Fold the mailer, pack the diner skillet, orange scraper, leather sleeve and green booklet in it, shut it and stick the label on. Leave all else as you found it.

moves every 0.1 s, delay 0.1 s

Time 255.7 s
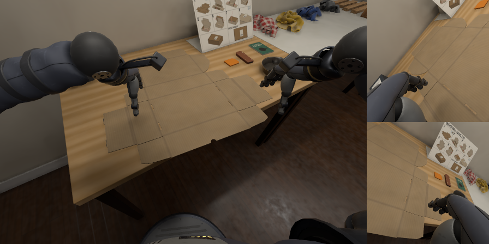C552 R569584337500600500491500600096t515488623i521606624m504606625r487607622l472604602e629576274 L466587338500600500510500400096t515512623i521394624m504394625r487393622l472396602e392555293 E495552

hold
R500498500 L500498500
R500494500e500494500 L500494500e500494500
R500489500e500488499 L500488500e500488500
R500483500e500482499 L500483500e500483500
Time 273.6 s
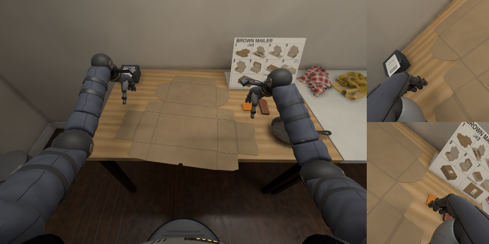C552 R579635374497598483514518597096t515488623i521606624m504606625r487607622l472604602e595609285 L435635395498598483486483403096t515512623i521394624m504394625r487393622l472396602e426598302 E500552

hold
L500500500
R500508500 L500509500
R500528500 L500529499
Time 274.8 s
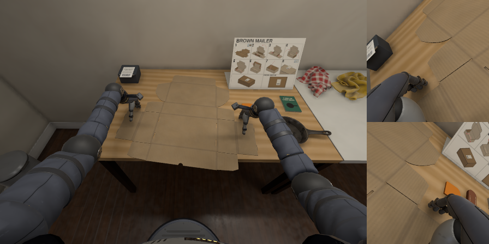C552 R579667373498599483515517597096t515488623i521606624m504606625r487607622l472604602e590617279 L434667394497598482486482403096t515512623i521394624m504394625r487393622l472396602e431602301 E500552

hold
L500505499m500498500
hold
R500503498 L500504497
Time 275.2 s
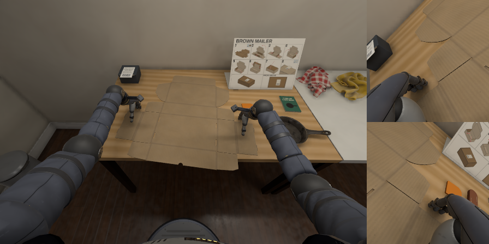C552 R579668374498599485515516598096t515488623i521606624m504606625r487607622l472604602e590617279 L434668395497599485486484402096t515512623i521394624m504395625r487393622l472396602e432602302 E500552

R499501492 L499502490m500497501
R499500486 L498501482
R498500481m500498501 L496501473
R497500479m500497501 L495502468
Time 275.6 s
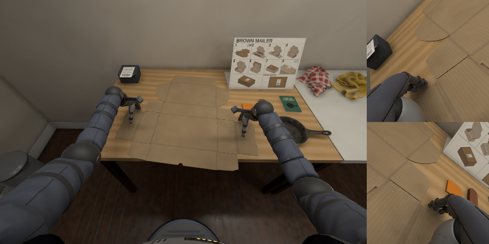C552 R578668370498599484515516598096t515488623i521606624m504609625r487607622l472604602e591618275 L434668391497599484486484402096t515512623i521394624m504389625r487393622l472396602e429607296 E500552

R497501478m500497501 L495502467m500504501
R497501479 L495502468m500505501
R497501479m500496501 L495502468m500506501
R497501479 L495502468m500506501
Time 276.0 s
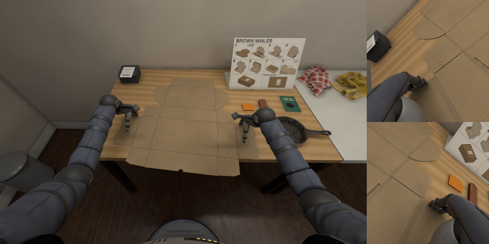C552 R577668362498599484515516598096t515488623i521606624m504608625r487607622l472604602e594621268 L432668378497599485486484402096t515512623i521394624m504390625r487393622l472396602e423618283 E500552

R497501479 L495502468m500506501
R497501479m500496501 L495502468
R497501479 L495502468
R498501482 L495502467
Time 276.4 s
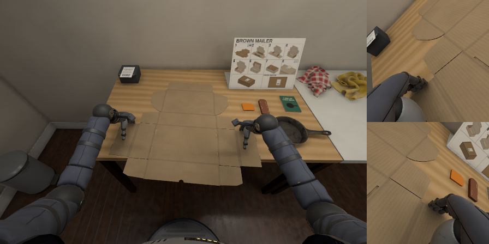C552 R576668353498599484515516598096t515488623i521606624m504606625r487607622l472604602e596623260 L430668365497599485486484402096t515512623i521394624m504394625r487393622l472396602e418624270 E500552

R499501489 L495502468
R500496498 L496502473
R501483506 L498502484
R502475509m500500499 L499497496
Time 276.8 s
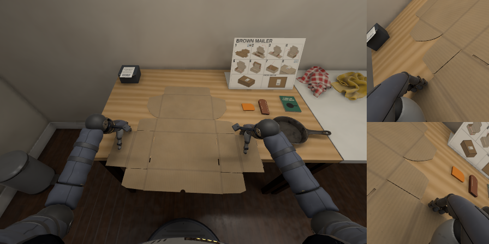C552 R575667348498599484515516598096t515488623i521606624m504605626r487607622l472604602e598623256 L429668352497599484486484402096t515512623i521394624m504395625r487393622l472396602e414627259 E500552

R501484506m500502499 L500484505m500502500
L501476508m500501500
Rm500502500 L501483505m500498500
Lm500497500
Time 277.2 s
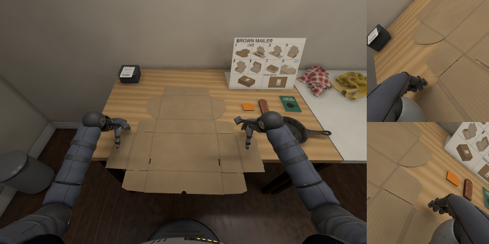C552 R576661350498599483515517597096t515488623i521606624m504605625r487607622l472604602e598622259 L429662353497599483486483402096t515512623i521394624m504397626r487393622l472396602e414626260 E500552

hold
hold
hold
Li499500500m500510500r500505501
Li497500500m500537491r500528499l501515506
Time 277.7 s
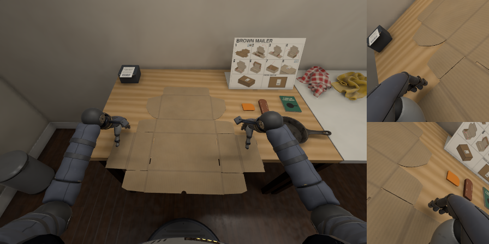C552 R576661350498599483515517597096t515488623i521606624m504606625r487607622l472604602e598622259 L429661353497598483486483403096t515512623i521394624m504396626r488394622l472396602e413625261 E500552

Li495500500m501556468r501560477l505546502
Li495500500m502548453r502558452l507563477
Lm502524460r505533448l506546454
Lm501506479l504518458
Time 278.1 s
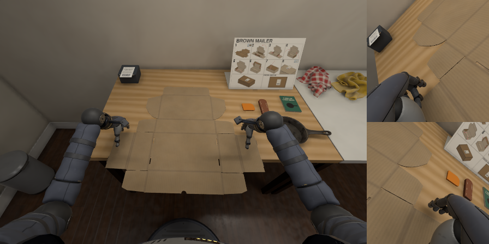C552 R576661351498599483515517597096t515488623i521606624m504606625r487607622l472604602e598622259 L429661353497598483486483403072t515512623i515395624m506456581r490460578l478461582e413625261 E500552

Lr500500489l500500480
Ll501500497
Lr500500499l501500498
hold
Ll500499497
hold
R499500500500499500500t500502501i500498501m500497500r500498500l500498501 L501500499t500498501i500506502
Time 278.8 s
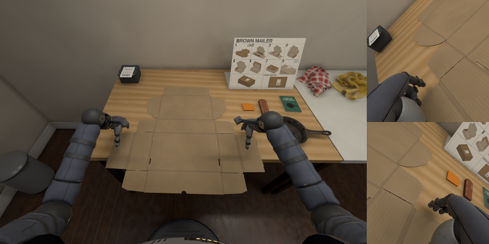C552 R576661351498599483515517597096t515488623i521606624m504606625r487607622l472604602e598622259 L429661353497598483486483403072t515512623i515394624m506456575r490460566l479461560e413625261 E500552

R487497497501489501500t500510501i500489501m500489500r500489500l500492504 L514499484504501499500t500489502i500516501
R472494494502477502500t500512501i500489501m500488500r500488500l500492504 L530497465508501498500t500488501i500516498
R464492491503472502500t500513501i500488500m500488500r500489500 L539496454511501498500t500487501i500512495
R463491491503471502500i500489500m500488500r500488500l501494503 L540496453511502498500t500492500i501511484
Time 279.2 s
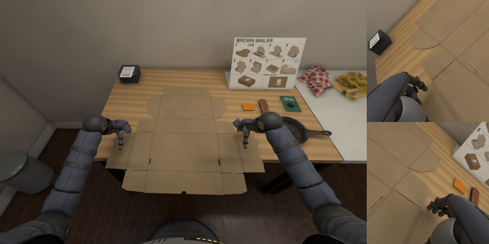C552 R570660349499599484497516599087t515495624i521596626m504597625r488597622l472598606e599621258 L435660346498599489485488402057t515505624i515410625m506456574r490460566l479461560e414628252 E500552

R463492492503470502500i500488500m500488500r500488500l501488503 L540497454511502498500i501510485
R463493492503470503500t500503498i500490500m500489500r500489500 L541497455511502498500t500500497i500503492
R462493492503470503500t500508499i500495500m500495500r500495500l500493501 L541498455511502498500t500495493i500501496
R463492492503470503500t500510500i500497500m500497500r500497500l500496500 L539498455510502498500t501489486
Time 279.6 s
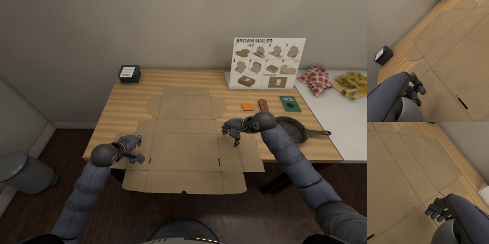C552 R551656345503599490449510585061t515505625i521581625m504581625r488582622l473585609e601619262 L455658324501600508482508402042t515496624i516421609m506456574r490460566l479461559e422632221 E500552

R463492492503470503500t500506500i500495500m500497500 L536500460510503498500t501488489i500502500
R463492492503470503500t500501500i500499500m500499500l500499500 L533504466509503498500t500489500i501508498m500500498r500500498l500500499
R463492492503471503500t500505500i500498500m500498500 L530508472508504497500t499503501i500500499m500500499r499500500l500501500
R464493493503471503500t500502500i500502500m500501500 L527511477507505497500t499501494i500499499m500500501e504488472
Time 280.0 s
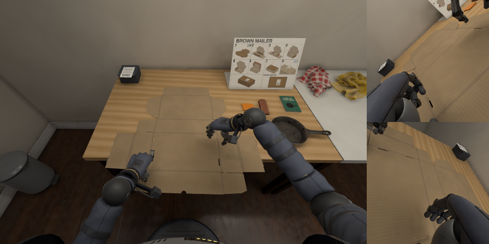C552 R537653343503600496419505559051t515513624i521578625m504579625r488580622l473582609e599618268 L469659310504598521479522405028t516483614i516424608m506456574r490460566l479461559e429628205 E500552

R468503493502475502500 L525513479507505498500t499497495i500503499m500500499r500500499l500500499e496490480
R475516495502480501500t500499500 L524514479507506498500t499503498i499498501m500500501r500499500l500499500
R485532497501488501500 L524514480506506498500t500502498e501491484
R495545499 L525513480506505498500t501501496i499496501m500500501r500500501e503491486
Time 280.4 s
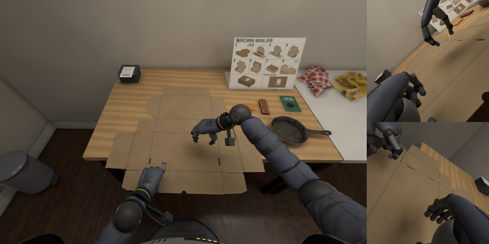C552 R523654340501600500403501524050t515515625i521579625m504579625r488580622l473582609e593618274 L481663300509594531472533410027t515483611i517426607m506456573r490460565l478461559e430623194 E500552

R500542499500499501500 L523514483506505498500e508492486
R501528499 L518516486505504498500e513494487
R500514500 L510520492503502499500
L503523498
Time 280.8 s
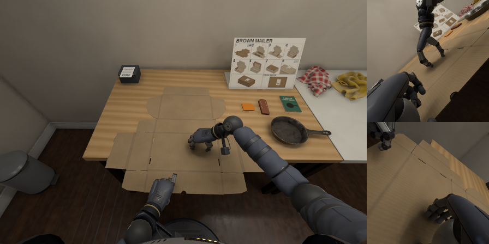C552 R521669340499600500402499520051t516513624i521579625m504579625r488580622l473582609e589621272 L490670293514591539467541415030t516484607i516422608m506456574r490460566l478460559e433620188 E500552

R501510499 L500517502
Rt499502500 L500507503
Rt499503500 L500501509
L500500517
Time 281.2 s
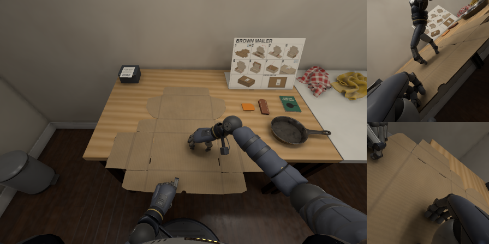C552 R521669340500600501402500520052t516512624i521579625m504579625r488580622l473582609e589621273 L492676293515591540467542416029t516484607i516422608m506456574r490460566l478460559e437621189 E500552

L501499522
Rt499504500 L501498523
L501488518495500502500
L500474511488500504500
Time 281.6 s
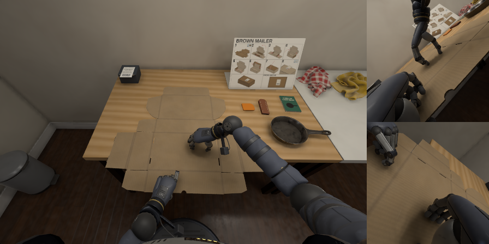C552 R521669340500600501402500520052t516512624i521579625m504579625r488580622l473582609e589621273 L492676301515591540467542416029t516484607i516422608m506456574r490460566l478460559e435625196 E500552

Rt499505500 L500467513484500506500
Ri501501500 L502468520482501507500e497519553
Rt498505500 L503470525484501506500e500518563
Rm500501500 L503474530487500505500e502514566
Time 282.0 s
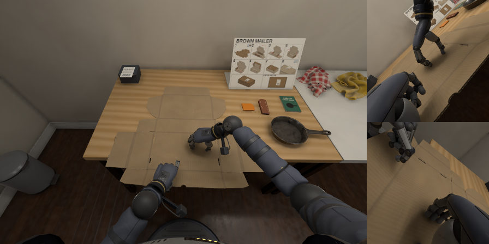C552 R521669341500600501402500520051t515513624i521579625m504579625r488580622l473582609e589621273 L492665306507598519464521409032t517486608i516422608m506456574r490460566l478460559e431631212 E500552

Rt498506500 L503481534491500503500t499497498e501508563
L502487536494500502500e503503554
L502495537495500502500t499497498e500499549
Ri500500501 L502502538496500501500t499497498e499496546
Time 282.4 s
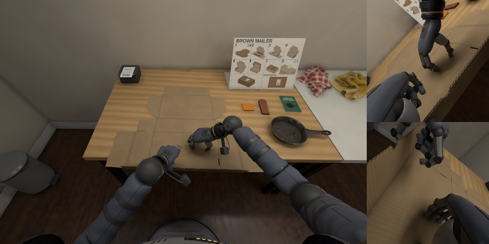C552 R521669341500600501402500520052t515514624i521580625m504580625r488580622l473582609e589621273 L492657318502600506463506407031t516485608i516422608m506456574r490460566l478460559e430635237 E500552

L502509537497500501500e502496536
Rm500500501 L502515534497500501500
Rt501504500m500499500 L501507515499500500500
Ri501500500 L500493491502499499500
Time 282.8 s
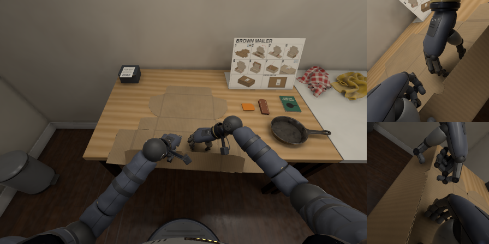C552 R521669341499600501402499520050t513515624i521580626m504580626r488580622l473582609e589621273 L492661333499600500463500407029t516483607i516422608m506456574r490460566l478460559e431633253 E500552

Rt502504501 L499488474503499499500t499499499
R502509498 L499490470503500499500
R502491499499501500500 L499496471502500499500
R505467501498502500500t503501500i500501500m500502500r500502500l500501500 L499502473502500499500t500501500
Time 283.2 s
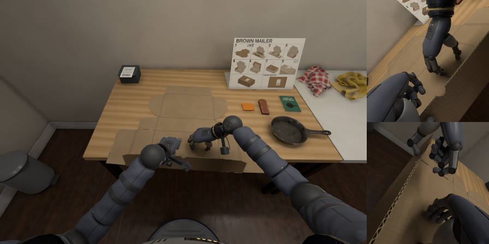C552 R522669341500600501402500520049t513515625i521580626m504579625r488580622l473582609e589621273 L492657324501600504463504407028t515482606i516422608m506456574r490460566l478460559e429634245 E500552

R514456510495508502500t501488500i500510500m500510500r500510500l500508499 L500505476502500499500
R525463518490515503500t500487499l500508499 L500505478502500499500
R535473524486520503500t499489499 L500493481502500499500t500501500
R540479528484522503500i499502499 L501476485t500503502i499498502
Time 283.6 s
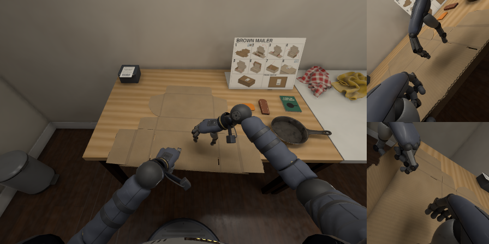C552 R527654343498600493405500532064t515509625i522588626m504587625r488588622l473589609e593617276 L492658312502600507464507407029t515483606i516422608m506456574r490460566l478460559e426634234 E500552

R542482529484524504500i499500500l500501500 L506468503502500499500t500508510i499490514
R542482529484524504500 L512469526504500499500t500513516i499485517
R542482528484523503500 L522481539504501498500t496523514i500481512e516501547
R542482528484523503500 L531496543503503498500t500521506i501486503e509496554
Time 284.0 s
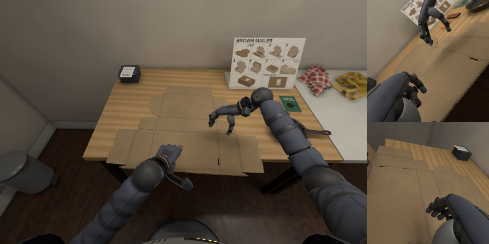C552 R545645355485595471422507562070t515504624i521589626m504589625r488590622l473592608e596611282 L495646314504599512464512408042t516491617i514411621m506456574r490460566l478460559e430635237 E500552

R541483528484524503500 L530509536503503499500t502513501i501490499e504493545
R538484526485524504500 L525516525502502499500t502506499e501493531
R533488523486523506500 L516518513e496494519
R528493522487522508500 L507518504501500499500i500499500e494497507
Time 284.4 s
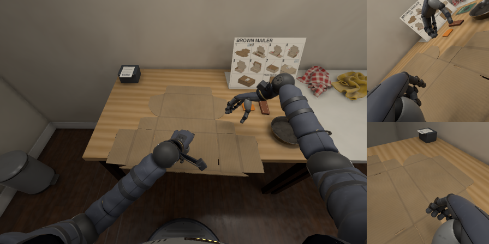C552 R562638366467584458448521583070t515504624i521589626m504589625r488590622l473592608e598602289 L507648329506599515461516409071t516512623i515395624m506456574r490460566l478460559e432632256 E500552

R522498521488522510500 L502518500e495500498
R516502518489523511500 L502518499
R510507516491523513500 L502517499
R506511515492523514500 L502517499
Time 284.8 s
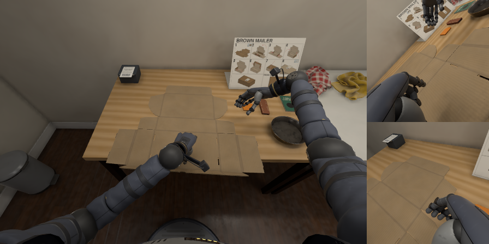C552 R571636376437566460477533591070t515504624i521589626m504589625r488590622l473592608e596596295 L509657330506599516461517410072t515512623i515394624m506456574r490460566l478460559e431632257 E500552

R504513514492522515500 L502517499
R503513513493522516500 L502517499
R502513513493523516500 L502516499502500499500
R501514512492523515500 L501513499504500498500
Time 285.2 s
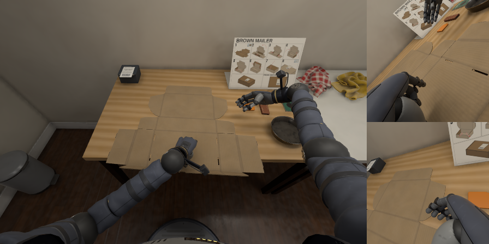C552 R572640382415547476496540592070t515504624i521589626m504589625r488590622l473592608e594598295 L510663330507599516461517410072t515512623i515394624m506456574r490460566l478460559e431633255 E500552

R501513512492523515500 L500510497506500497500e498503484
R501513512492523516500 L499507496508500497500e498504479
R500513513493523516500 L498507495509500496500e497503478
R500513512493522515500 L497507496509500496500
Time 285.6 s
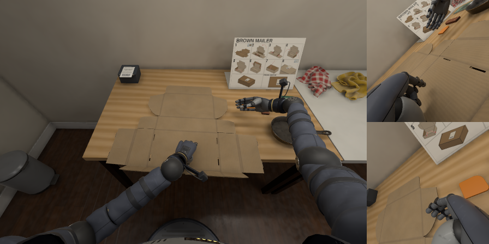C552 R572645389403524504516553583070t515504624i521589626m504589625r488590622l473592608e591604292 L511667330510596524461526412071t514511623i515394624m506456574r490460566l478460559e431634249 E500552

R500508508495515510500 L497507497509500496500
R500503503498506504500 L498505497509500496500
R500500501 L498504497509500496500t502503499
L498503497509500496500
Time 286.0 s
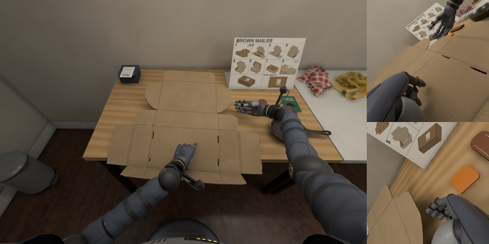C552 R572648393403510524525562575070t515504624i521589626m504589625r488590622l473592608e589609289 L510668329516592536463539416071t515511623i515394624m506456574r490460566l478460559e430635241 E500552

L498503498507500498500
hold
hold
R488494501 Lt499499500
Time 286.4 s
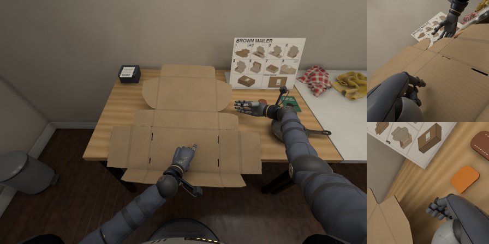C552 R572648393403510524525562575070t515504624i521589626m504589625r488590622l473592608e589609289 L510669328519588544464548420074t516514622i515394624m506456574r490460566l478460559e430635236 E500552

R476488501
R469491501 Lt499498501
R467497501 Lt499497501
R467500501
